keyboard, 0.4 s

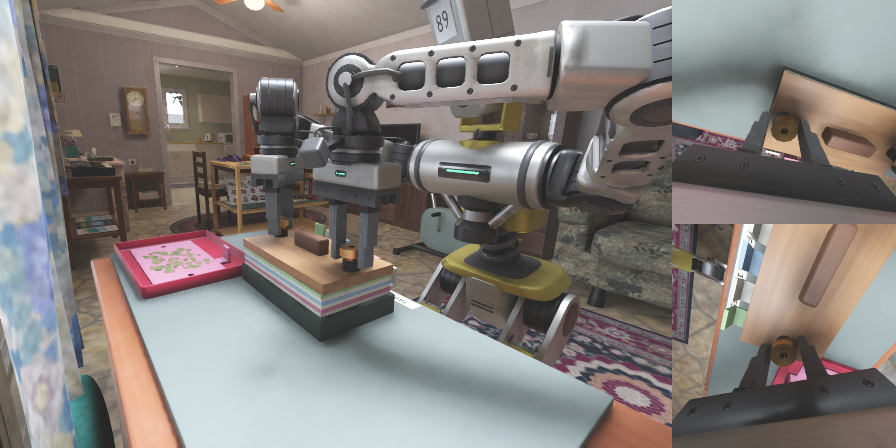R -94 148 582, 0 100 0, -28 0 -96, 39. L 24 147 429, 0 100 0, -68 0 73, 39. Base. Camera 255, 1 24 97, 100 -2 0

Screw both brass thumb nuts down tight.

R> q48 L> f1 w1 q48
